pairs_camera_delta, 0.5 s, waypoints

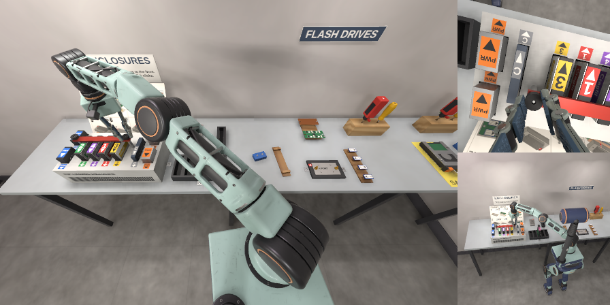R -436 -76 682, 0 61 79, -88 37 -29, 25. Base. Head -9 53. Camera 688, 0 -61 -79

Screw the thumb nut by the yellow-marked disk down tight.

position x=+0 y=+0 z=+0 rotation rx=+0.0 ry=+0.8 rz=+1.0 grip=+12 | base forward=+0 left=+0 turn_left=+0.0
